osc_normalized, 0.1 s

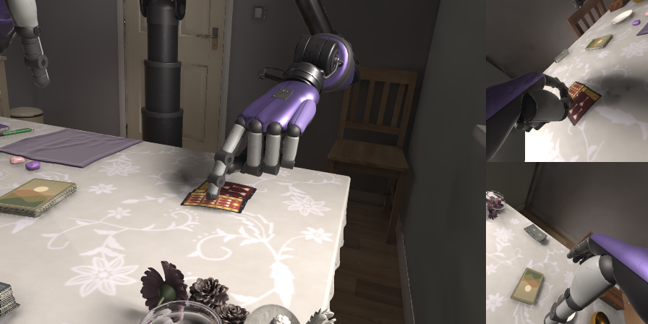R 747 79 963, 0 0 -100, 100 0 0, 168, tips 26 -18 216, 37 182 218, 7 183 219, -22 184 213, -49 181 180. L 526 499 763, 15 -3 -99, -96 25 -15, 0, tips 58 -136 166, 51 -192 213, 9 -71 112, -17 -66 103, -38 -66 96. Camera 1281 697 1079, -91 -27 -32, -31 95 7

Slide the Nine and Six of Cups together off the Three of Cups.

[0.000, 0.000, 0.000, 0.000, 0.000, 0.000, -1.00, 0.000, 0.000, 0.000, 0.000, 0.000, 0.000, 0.000, 0.000, 0.000, 0.000, 0.000, 0.000, 0.000, 0.000, 0.000, 0.002, 0.005, -0.022, 0.000, 0.000, 0.000, 1.00, 0.000, 0.000, 0.000, 0.000, 0.000, 0.000, 0.000, 0.000, 0.000, 0.000, 0.000, 0.000, 0.000, 0.000, 0.000]
